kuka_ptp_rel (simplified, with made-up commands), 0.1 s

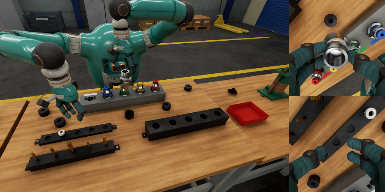R joints 125 66 -85 87 -71 93 1, 552 -203 150, -1 1 -100, -68 -73 0, 29, tips 0 -24 145, 12 23 146, -12 23 146. L joints 144 47 -84 93 -57 94 -57, 433 9 243, 1 1 -100, -70 -71 -2, 25, tips 0 21 145, 12 -21 146, -12 -21 147. Torso joints 408. Base. Camera 969 -61 549, -74 22 -63, 26 96 3

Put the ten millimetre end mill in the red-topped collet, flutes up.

R: PTP_REL {A1 -0.19, A2 -0.11, A3 -0.28, A4 -2.14, A5 -0.80, A6 0.03, A7 -1.79}
R: GRIP(28.7)
L: PTP_REL {A1 0.63, A2 -3.16, A3 0.97, A4 -1.60, A5 0.55, A6 0.14, A7 -1.32}
L: GRIP(10.4)
SET_torso({t1 -0.8})
